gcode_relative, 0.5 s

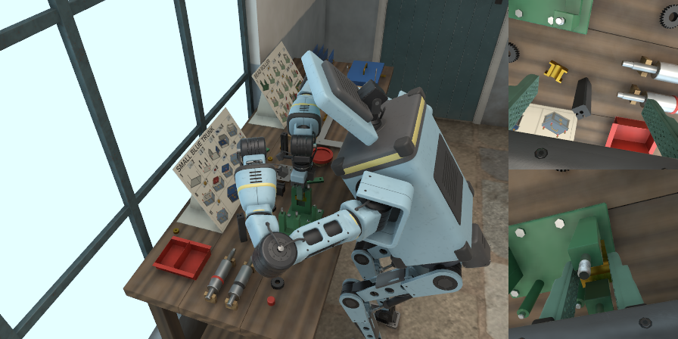R 340 94 104, 1 0 -100, 3 -100 0, 32. L 420 287 201, -1 0 -100, -1 100 0, 110. Base. Camera 3 1127 1083, 35 -70 -62, -92 -39 -7

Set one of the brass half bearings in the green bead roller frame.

T1 G91 G1 X0.2 Y0.1 Z-12.0 A0.0 B0.0 C0.0 S19.8
